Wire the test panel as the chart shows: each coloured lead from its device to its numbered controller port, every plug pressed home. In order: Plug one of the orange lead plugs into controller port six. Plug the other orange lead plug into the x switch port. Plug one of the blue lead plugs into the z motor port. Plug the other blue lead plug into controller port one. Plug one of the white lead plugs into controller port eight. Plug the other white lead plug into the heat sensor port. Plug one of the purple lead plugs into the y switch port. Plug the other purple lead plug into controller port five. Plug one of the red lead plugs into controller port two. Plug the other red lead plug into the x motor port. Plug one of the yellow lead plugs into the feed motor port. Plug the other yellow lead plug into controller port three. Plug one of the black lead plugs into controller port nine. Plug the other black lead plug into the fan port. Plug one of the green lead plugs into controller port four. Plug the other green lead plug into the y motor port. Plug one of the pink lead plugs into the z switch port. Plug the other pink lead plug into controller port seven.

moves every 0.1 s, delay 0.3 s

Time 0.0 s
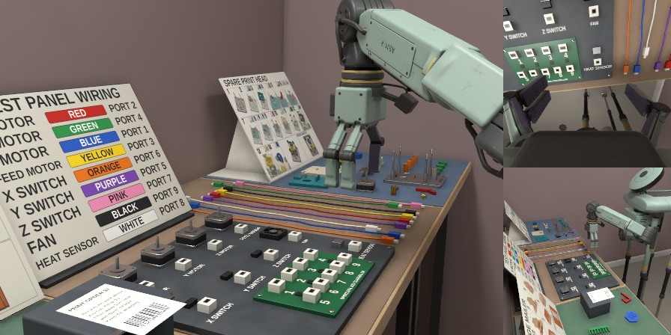C514 R542557461500600500557500582120e571526381

hold
R500497500
R500490500e500491500
R500482500e500482500
R500478500e500478500
R500480500e500480500
R500485500e500482499
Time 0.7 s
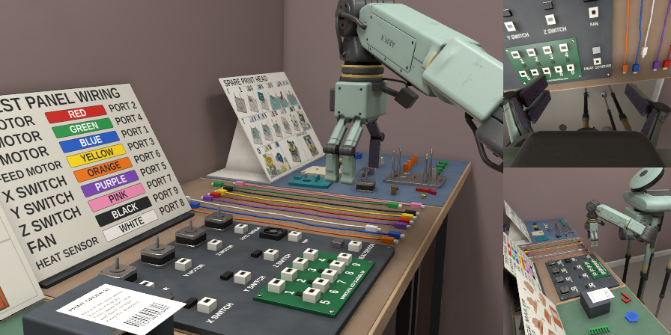C514 R542553461500600500557500582120e571525381

R500492500
hold
hold
hold
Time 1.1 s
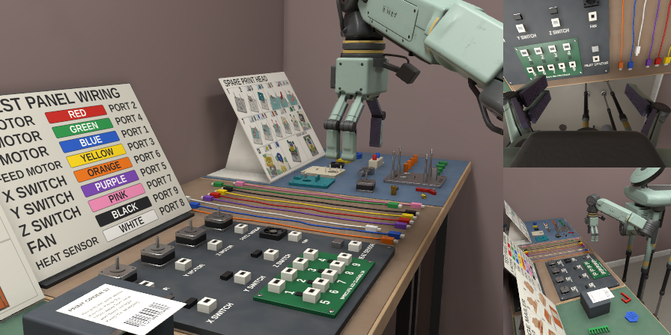C514 R542545461500600500557500582120e571515381

hold
hold
B499498503
B498494508
B496489515
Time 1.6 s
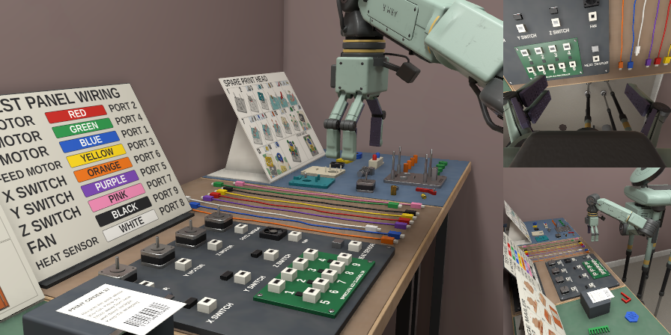C514 R542546461500600500557500582120e571515381

B494484523
B493480529
B492476536
B490472541
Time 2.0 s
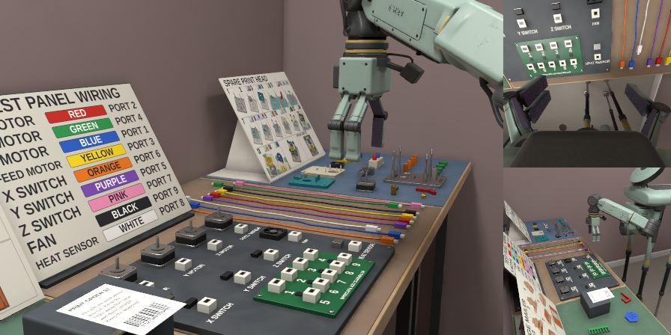C514 R543546458500600500554500584120e574515380

B489468547
B488465550
B488462554
B488461557
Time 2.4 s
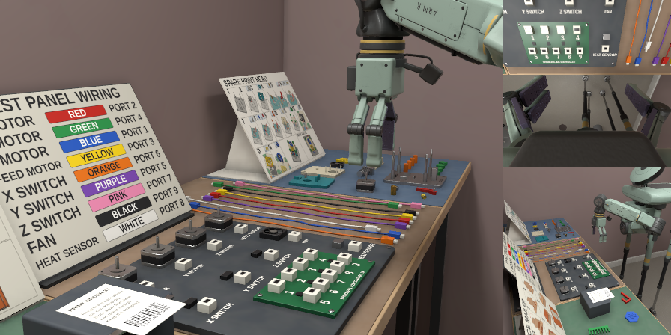C514 R548546450500600500544500590120e586515376

B487459560
B486457561
B486457562
B486457562
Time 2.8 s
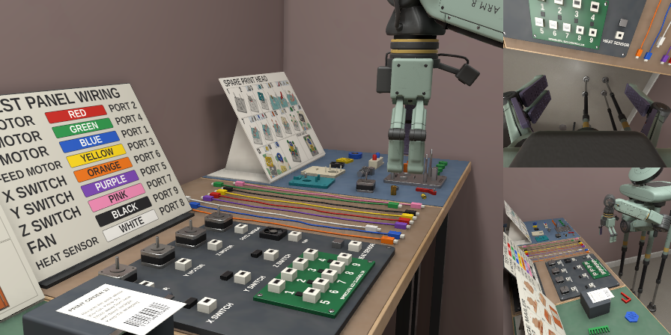C514 R556546439500600500528500596120e606515372

B486457562
B487458560
B487460558
B488463554
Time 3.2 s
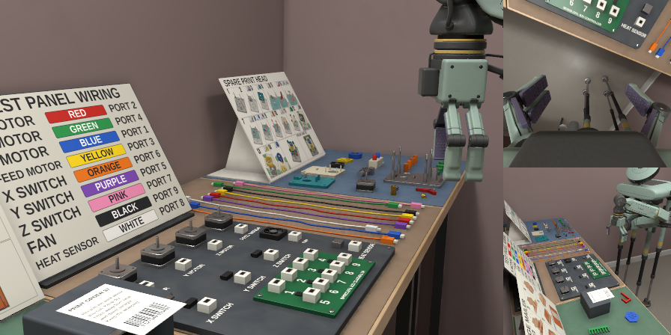C514 R568546428500600500510500600120e630515372

B489466549
B490469545
B490473540
B492477534
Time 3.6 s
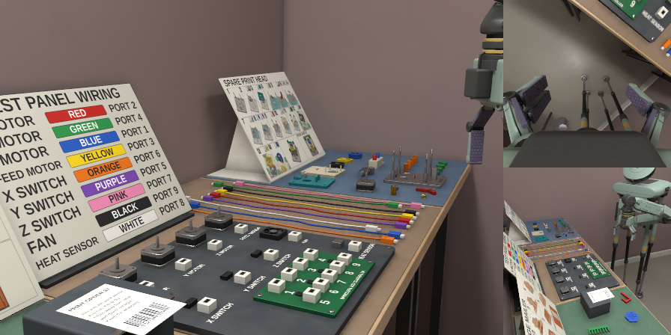C514 R580545421500600500492500600120e651515377

B493480529
B495485522
B496490514
R500500499 B498495507
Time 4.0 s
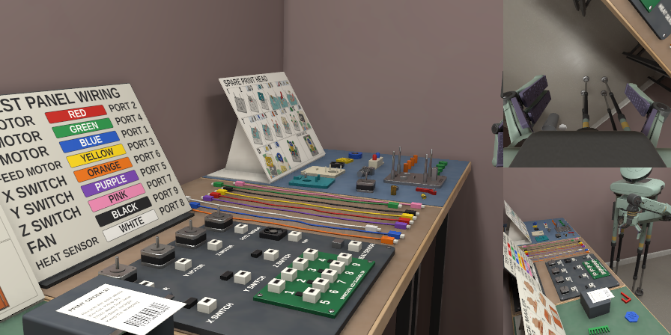C514 R589545417500600500480500598120e666515382

hold
hold
hold
hold
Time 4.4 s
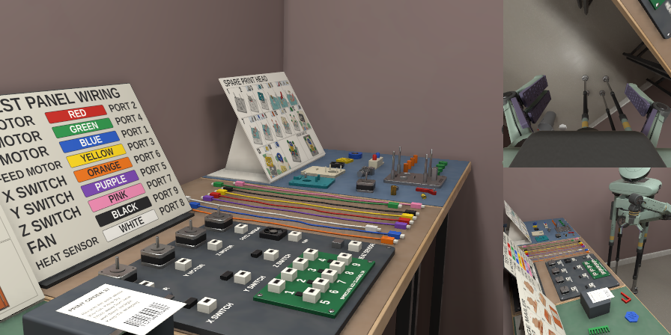C514 R592545416500600500477500597120e671515384

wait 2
R499501502501500500500
R498501506502499500500
R497502511503498500500
R497503516505497500500e497498501
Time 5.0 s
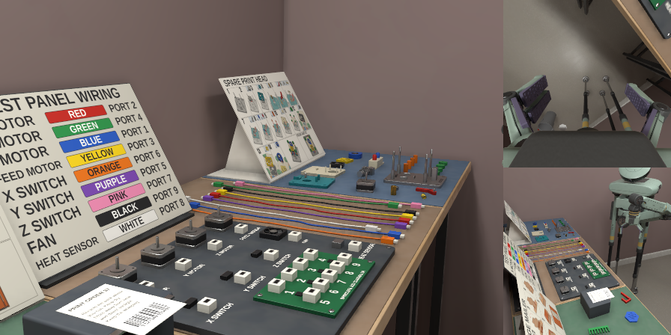C514 R592545416500600500477500597120e671515384

R496504521507496500500e497498501
R496504524508496499500e495498500
R496504529510495498500e493499500
R496504534512493498500e492500500
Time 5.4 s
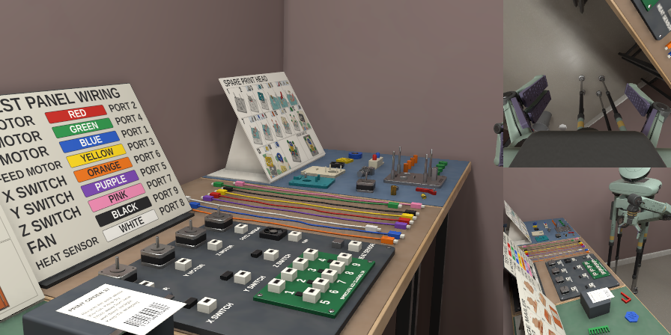C514 R591546421500600505474495596120e670515384

R496503538513491497500e492499500
R497502543514490495500e490497501
R498501546515489493500e489498501
R499498550517487492500e488499501
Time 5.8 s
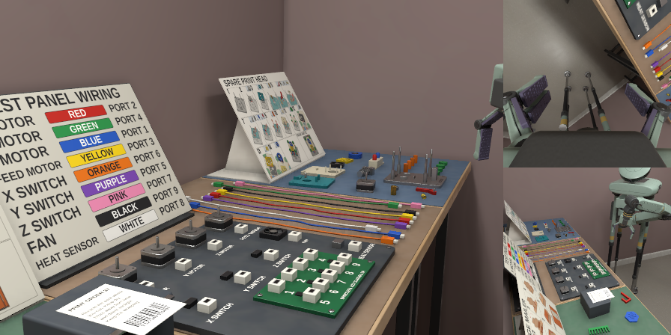C514 R589548433501598519466482592120e667514385

R501495552518486489500e488499501
R502492555519484486500e487498502
R502489555519482483500e486499502
R502486557520481479500e485499502
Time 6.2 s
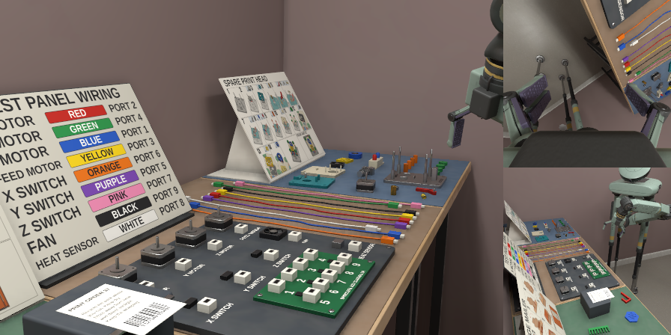C514 R588548454505591541448468579120e662513385

R502482557521480475500e484498503
R500477557521478472500e484499503
R496473556520478469500e482498504
R490470553521477467500e482498505
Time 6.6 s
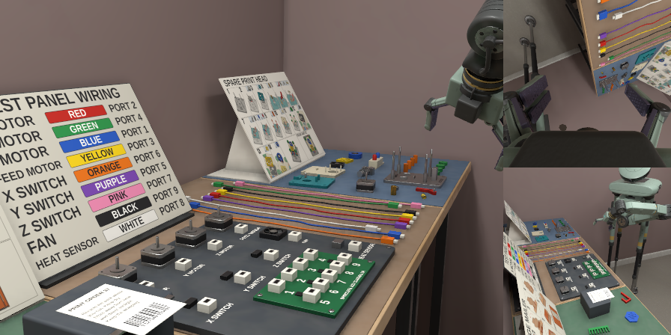C514 R589544478513574567422466552120e655511387

R484469547521477467500e484499504
R477469540520477470500e485500504
R470470534519477475500e486500504
R465472526517477481500e488501503
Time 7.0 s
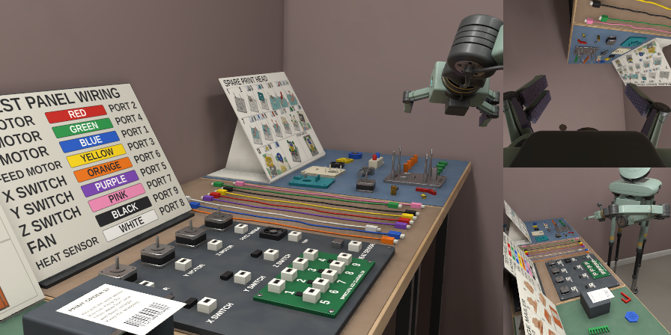C514 R587533503513543589401499516120e648509389

R461475518515476486500e490501502
R459479509512476493500e491502502
R457483503508475497500e492502502
R458488496504475499500e493503501
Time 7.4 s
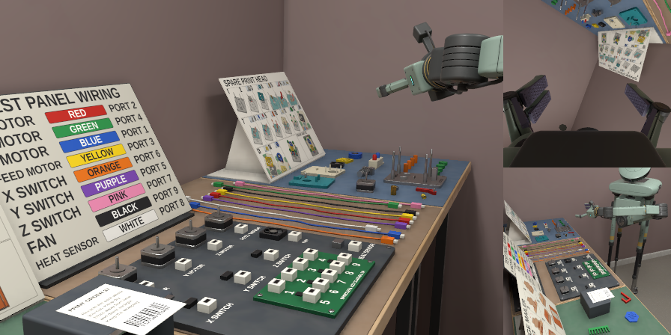C514 R575520518492515598408537487120e641508391

R461494490500475500500e494503501
R465501485497475499500e493503501
R469508482493475498500e493503501
R474515477489476496500e492503502
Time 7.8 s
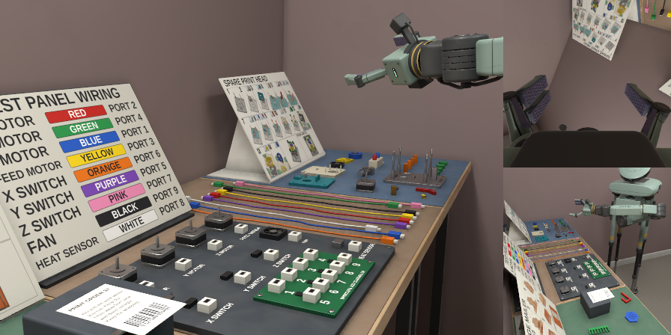C514 R557512520458506591421547461120e637507393

R481522474486478493500e493502502
R490528473484480491500e493501503
R497534471481482488500e492500504
R505536470480485485500e492499504
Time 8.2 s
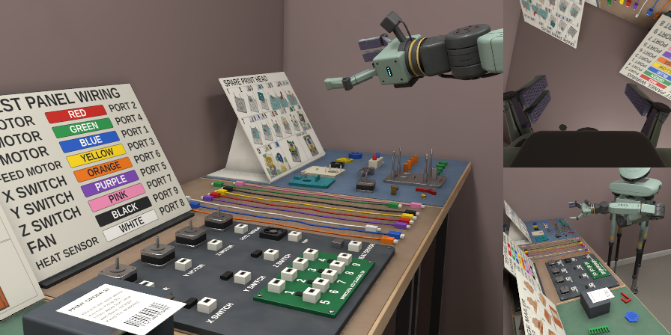C514 R543516512429516569442544431120e635508394

R513537469481485482500e491498505
R520537468483484479500e490498506
R523534469490481475500e486499508
R524529471499473471500e482499510
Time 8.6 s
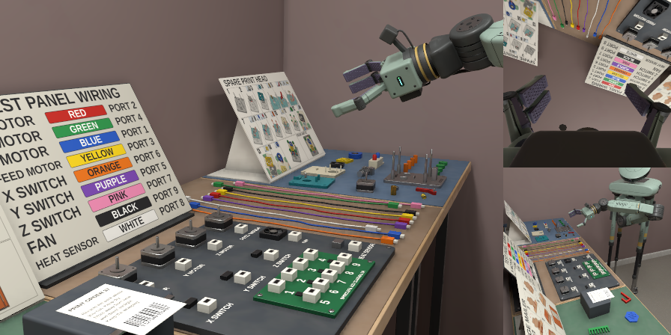C514 R541530500420544541470530409120e632509395

R519521478509466473500e480499512
R510512488514464479500e480500512
R504507494515463484500e481500512
R501504498515464488500e483500512
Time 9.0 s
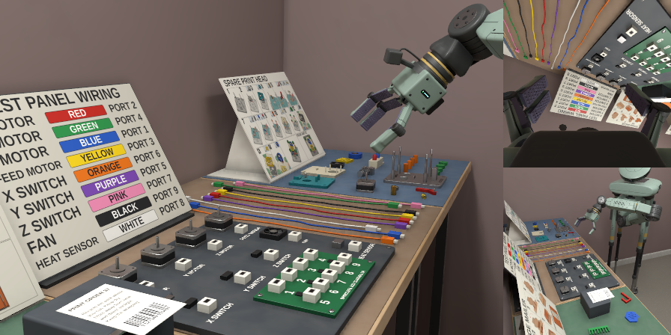C514 R551545486435576510509521403120e626509397

R500503499514465490500e485501510
R500503500512467491500
R500503501511467491500e486501510
R500502501510467492500e486503509
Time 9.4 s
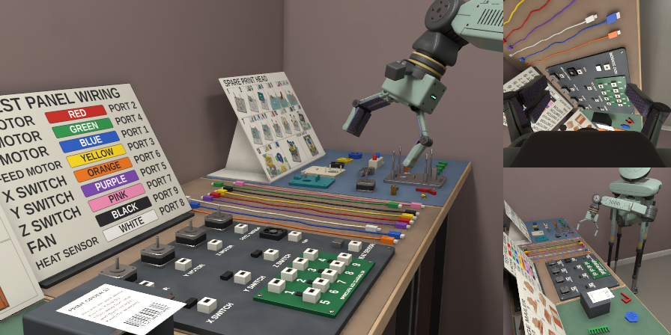C514 R554549483455589499563531429120e618509402

R500502501509468493500e488503509
R501501502507469493500e488502510
R502501502506470493500
R502501502505471493500e490501509
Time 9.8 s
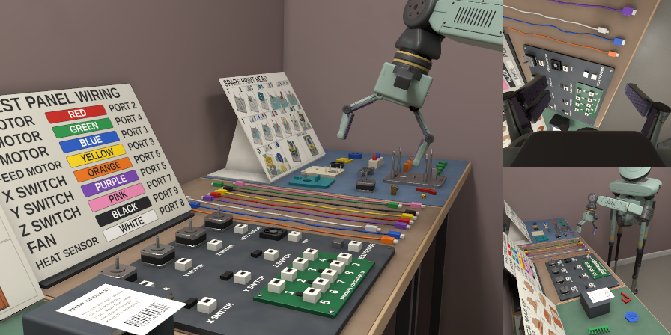C514 R554550483469595495592529475120e612510406

R502500502504472494500e489503509
R502500503503474494500
R502500503502476494500e491501509
R502499502501477495500e491503508
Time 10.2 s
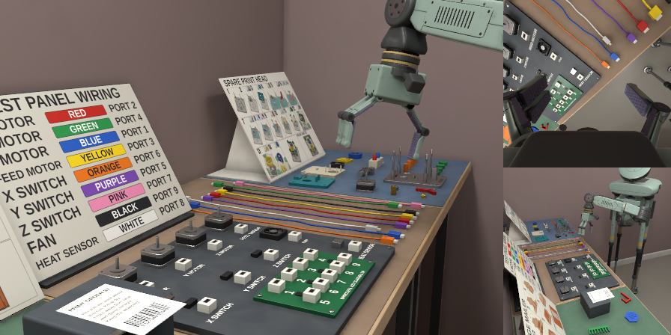C514 R555550484482598493596519522120e608510410

R502499502500478496500
R502500502500479496500e493501507
R502499503500481496500
R502499502499482496500e493503507
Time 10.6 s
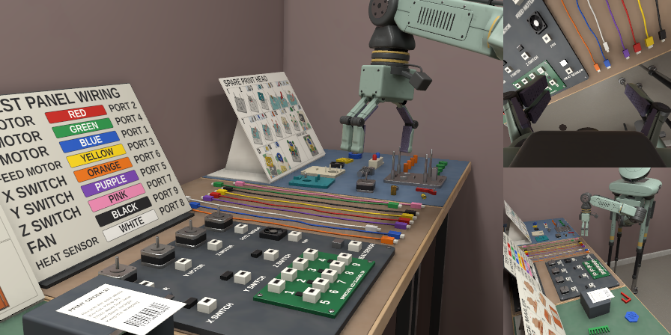C514 R556550485493599492581510557120e604511414

R502499502498484497500
R502499502499485497500e495502505
R502499502499487497500
R501499501499489498500e496501505
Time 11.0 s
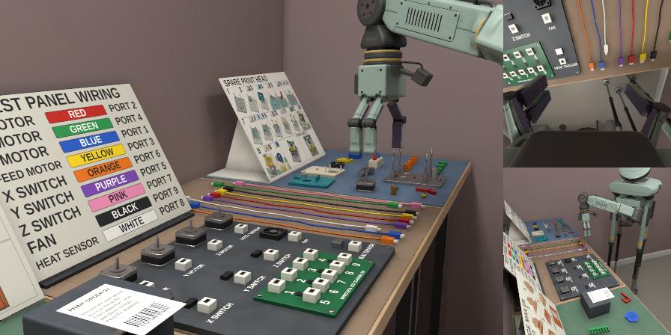C514 R557550486502600490561506579120e601511417

R501499501498490498500
R501500501499491498500
R501500501499493499500e497502502
R501499501499495499500
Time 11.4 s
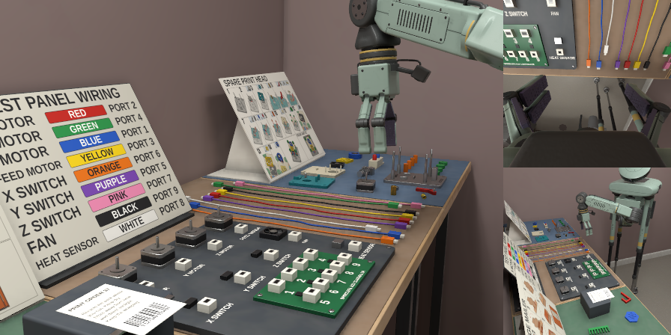C514 R557549487508599489544506590120e599512419

R500499501499497499500
hold
R500500500500499500500
hold
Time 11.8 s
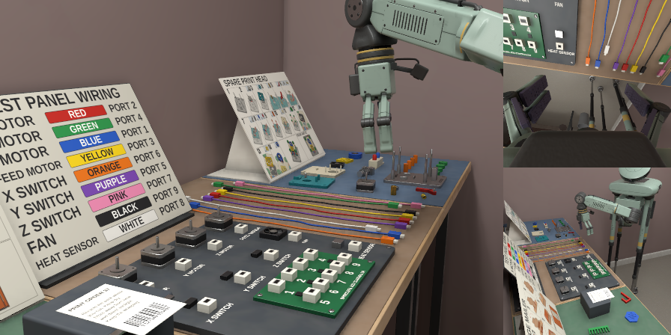C514 R558549487512599489533507594120e598512421

hold
R499507501497500497460
R499514502494500493460
R498523503490500489460e485502523
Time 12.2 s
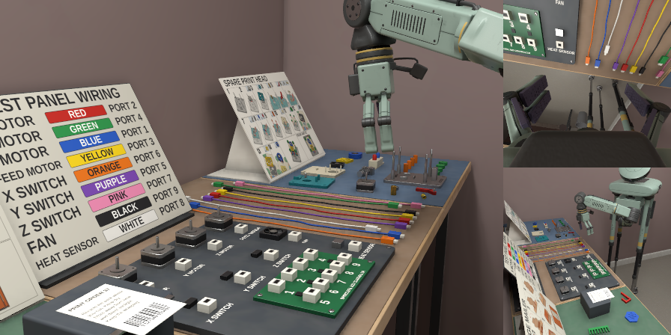C514 R558549487512599488532507595120e598512421

R497530503487501486460e485493533
R497535504484501483460e485486544
R497537504483500482460e485486554
R498534504484500484460e488490554
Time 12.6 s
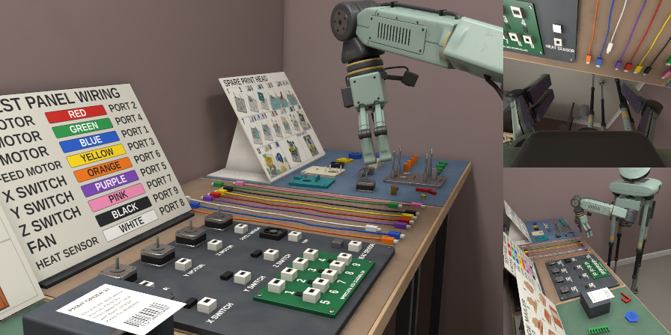C514 R557555488522596480532512594108e594513426

R498529502487500487460e490495550
R498520501491500491460e494498537
R499514500494500494460e497498528
R499508500496501497465e499499518
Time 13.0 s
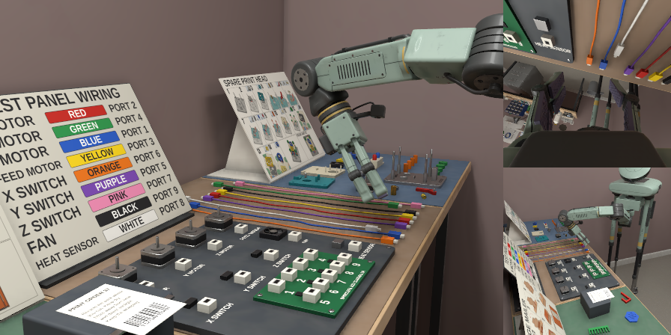C514 R556571490545579458538525589071e587508448

R499505500498501498500e499500510
hold
hold
hold
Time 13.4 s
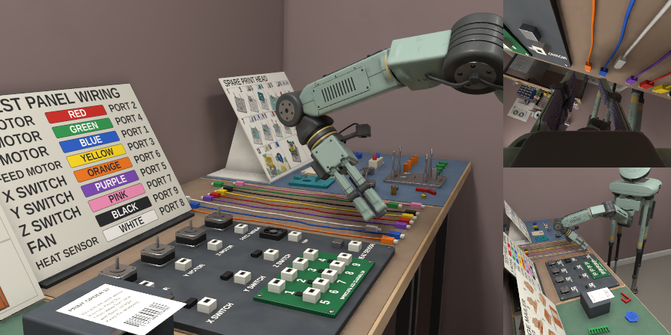C514 R555577490553568450541530586035e585508461

hold
hold
R502503498
R504506496e499504492
R506511493499501500500e497509487
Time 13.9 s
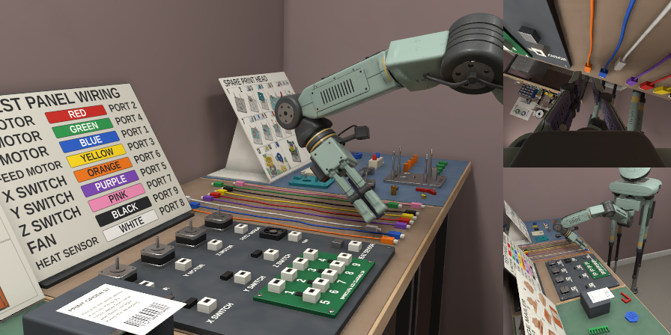C514 R555578490554568450542530585018e585508462

R507515490e496511484
R505514494e497511487
R502511497e497510492
R503507498e498505495
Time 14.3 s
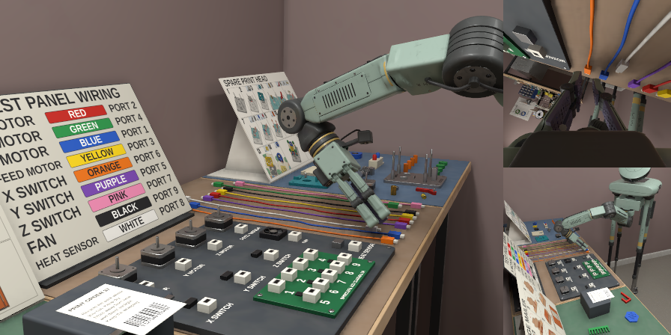C514 R557581488553567449543531585018e585510459

R504504499e500501496
hold
R500501501
R499501501500500500488
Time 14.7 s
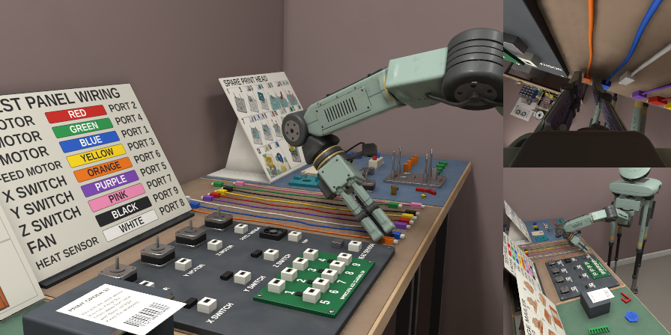C514 R559585486553567448543531585018e583513455

hold
hold
hold
hold
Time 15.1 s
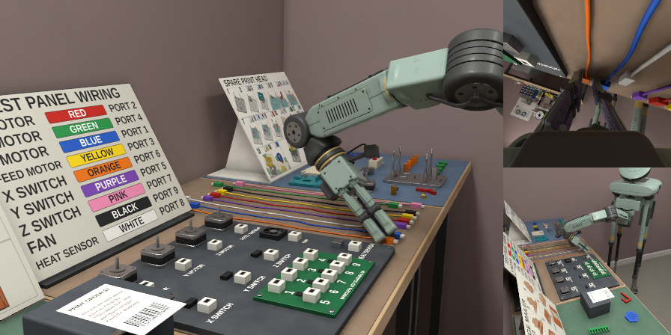C514 R559586486553567448543531585017e583514455

hold
hold
hold
hold
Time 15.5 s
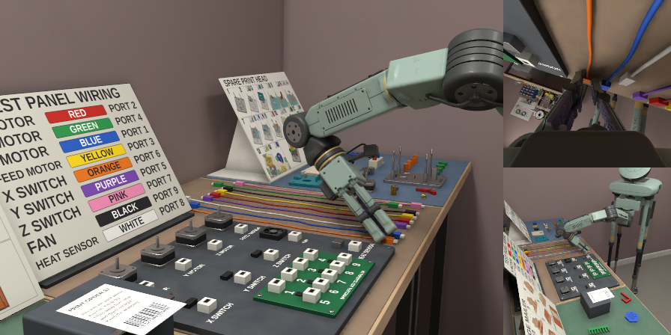C514 R559586486553567448543532585013e583514455

hold
R501496500505500504500
R502490500509500508500e511486476
R502481498513500513500e517485460
R503474495517500517500e526483448
R507466486519500521500e543473438
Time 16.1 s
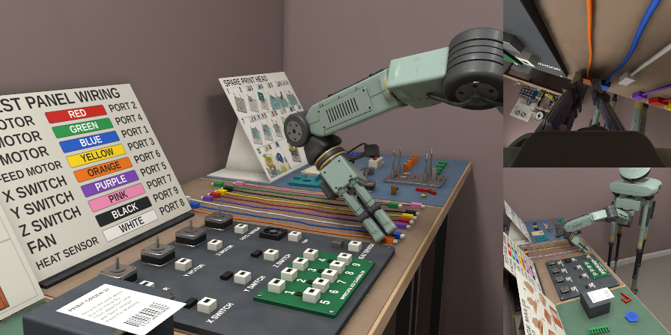C514 R559585486551569450542530585013e584512453

R512461478519500524500e554479429
R516460471518500524500e556501422
R518461465516499524500e554527422
R518460460514498523500e558533431
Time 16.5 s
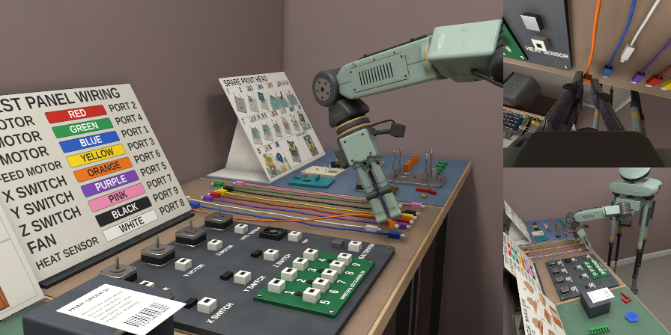C514 R561575483531590468537519591013e596503432

R519458456513498522500
R511460454511497521500
R497465452510497520500
R477476454509497520500
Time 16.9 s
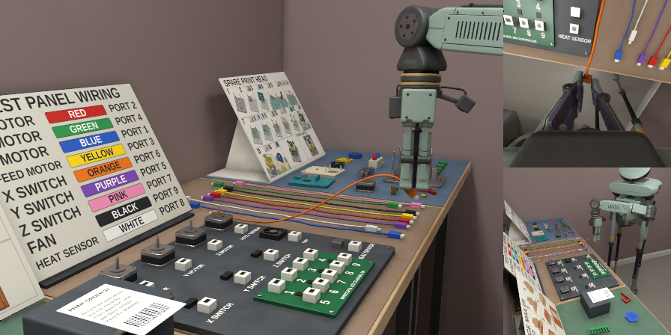C514 R569556469493600493530509595013e623510399

R457489458508496522500e523537483
R445498462506495522500e506542488
R442502466505495521500e496544492
R440508467504496518500e491539496
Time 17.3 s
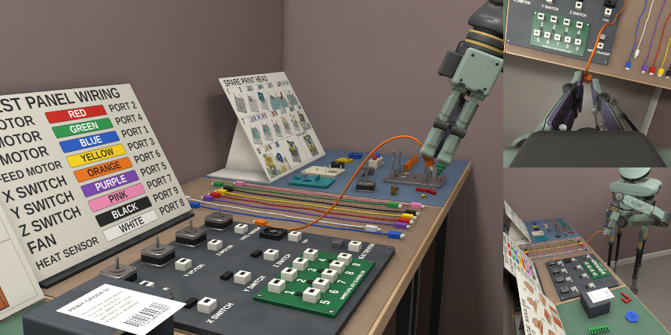C514 R568541449462592508525502597013e646523383

R442514469502496513500e487527500
R452530476502497507500e487529501
R470548485501498503500
R484556493501499501500e501535500
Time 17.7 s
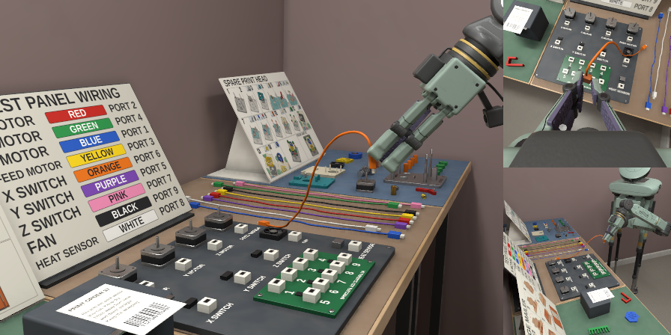C514 R543541433435576512518500598013e646540380

R493553499e506529500
R498544501e507523500
R500531501500499499500
R500520501
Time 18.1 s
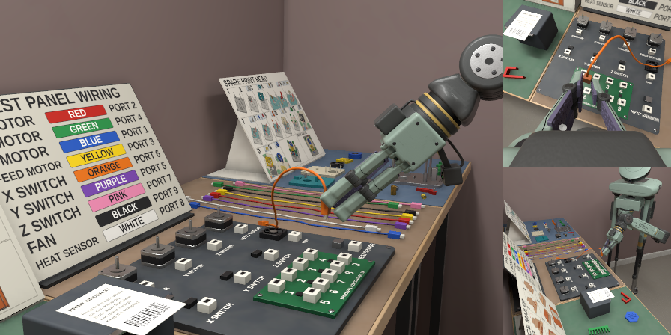C514 R529558425430570511515499599013e644553380

R500510501
R500506501
R500503500
hold
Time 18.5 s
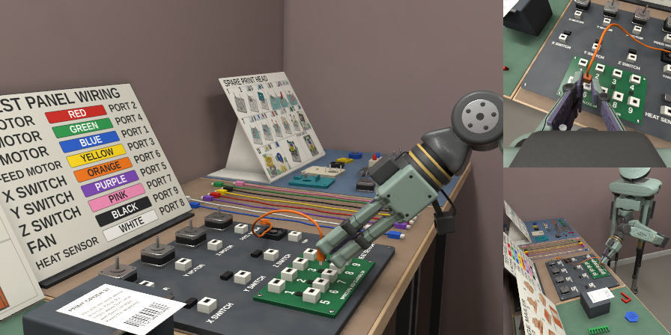C514 R528572425430571511514499599013e646561380

hold
hold
hold
hold
